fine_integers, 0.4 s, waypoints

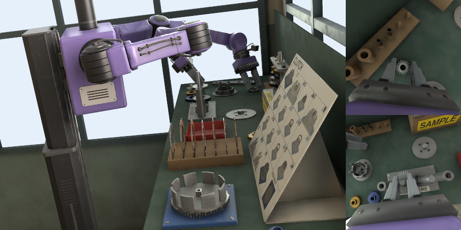R 423 88 935, 52 -13 -84, -26 -97 0, 23. L 675 208 847, 14 -51 -85, -96 -27 0, 38. Base. Camera 84 -1526 1341, 13 94 -30, 98 -17 -13
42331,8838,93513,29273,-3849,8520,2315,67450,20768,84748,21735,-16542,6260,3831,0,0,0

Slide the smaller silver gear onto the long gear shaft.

42228,8822,90660,29348,-3690,8459,0,67377,20739,84828,21656,-16636,6239,3831,-1,-1,4
